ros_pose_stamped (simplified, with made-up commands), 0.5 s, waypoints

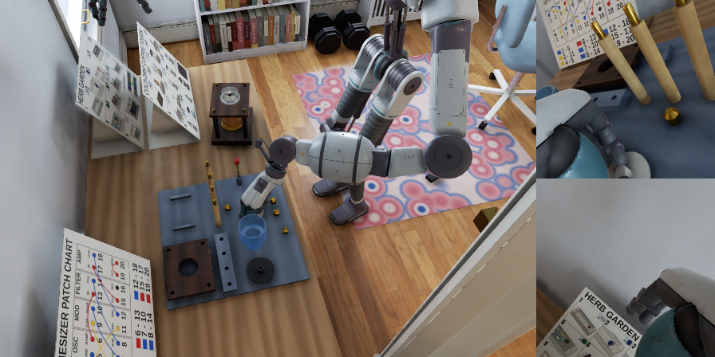R 817 -219 462, 0 0 -100, 100 0 0, 119, tips 21 -14 152, 30 130 154, 6 130 155. L 635 338 17, 4 2 -100, -88 -48 -4, 3, tips 24 -39 132, 27 -72 135, 9 -54 92. Base. Camera 881 1011 1162, -24 -55 -80, -91 41 -1
right_pose: {position: {x: 0.8168, y: -0.2189, z: 0.4620}, orientation: {x: 0.707, y: 0.707, z: -0.002, w: 0.001}}
right_gripper: {position: 0.1190}
right_thumb: {thumb_x: 0.0213, thumb_y: -0.0136, thumb_z: 0.1519}
right_index: {index_x: 0.0299, index_y: 0.1296, index_z: 0.1536}
right_middle: {middle_x: 0.0057, middle_y: 0.1303, middle_z: 0.1545}
left_pose: {position: {x: 0.6355, y: 0.3385, z: 0.0175}, orientation: {x: -0.860, y: 0.509, z: -0.011, w: 0.018}}
left_gripper: {position: 0.0034}
left_thumb: {thumb_x: 0.0244, thumb_y: -0.0392, thumb_z: 0.1325}
left_index: {index_x: 0.0272, index_y: -0.0717, index_z: 0.1348}
left_middle: {middle_x: 0.0086, middle_y: -0.0544, middle_z: 0.0916}
base: {forward: 0.0000, left: 0.0000, turn_left: 0.000}

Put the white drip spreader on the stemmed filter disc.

right_pose: {position: {x: 0.8169, y: -0.2189, z: 0.4624}, orientation: {x: 0.707, y: 0.707, z: -0.002, w: 0.001}}
right_thumb: {thumb_x: 0.0212, thumb_y: -0.0135, thumb_z: 0.1519}
right_index: {index_x: 0.0300, index_y: 0.1295, index_z: 0.1536}
right_middle: {middle_x: 0.0057, middle_y: 0.1302, middle_z: 0.1545}
left_pose: {position: {x: 0.6351, y: 0.3384, z: 0.0476}, orientation: {x: -0.860, y: 0.509, z: -0.012, w: 0.018}}
left_gripper: {position: 0.0000}
left_thumb: {thumb_x: 0.0246, thumb_y: -0.0434, thumb_z: 0.1317}
left_index: {index_x: 0.0271, index_y: -0.0684, index_z: 0.1336}
left_middle: {middle_x: 0.0086, middle_y: -0.0538, middle_z: 0.0840}
